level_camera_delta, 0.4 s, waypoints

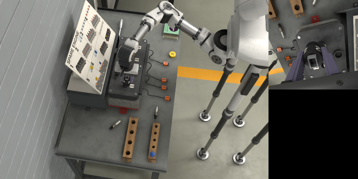R -38 1399 834, 0 100 -1, -99 0 15, 35. Base. Camera 1681, 0 87 48, 100 0 0

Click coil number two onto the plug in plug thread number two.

R499468612500500500466
